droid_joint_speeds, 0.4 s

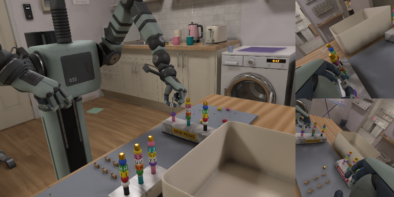R joints 130 71 75 103 66 -27 -63, 471 -275 220, -13 32 -94, 91 41 1, 18, tips 14 18 91, 14 61 91, 6 37 62, -8 34 55. L joints 145 2 4 115 -12 10 13, 540 105 108, 3 -39 -92, -100 -5 -2, 4, tips 16 -27 90, 16 -49 91, 6 -38 52, -9 -36 47. Torso joints 642. Base. Camera 1003 -509 410, -65 69 -32, 74 67 -8

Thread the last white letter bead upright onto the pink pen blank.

[0.00, 0.00, 0.00, 0.01, 0.00, 0.00, 0.00, 0.78, 0.000, 0.000, 0.000, 0.000, 0.000, 0.000, 0.000, 0.000, 0.000, 0.000, 0.000, 0.000, -0.14, 0.01, -0.01, -0.01, -0.01, 0.12, -0.05, 0.96, 0.000, 0.017, 0.007, -0.002, -0.016, 0.006, 0.000, 0.000, 0.000, 0.000, 0.000, 0.000, 0.000, 0.000, 0.000, 0.000]
